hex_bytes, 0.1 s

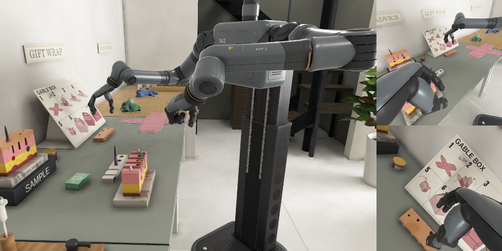R -416 332 1272, 0 100 5, -99 1 -16, 65, tips 17 6 124, 27 88 125, 6 88 125, -16 88 121. L -8 241 796, 16 87 46, 91 5 -40, 7, tips 17 -30 124, 25 -63 125, 6 -43 75, -13 -40 66. Base. Camera 471, 0 30 95, 100 -1 0

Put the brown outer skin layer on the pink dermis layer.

80A8189188167568B55038008008008008008008008008008008008008178968238628F773AEDF800800800800800800800800800800800800800800800
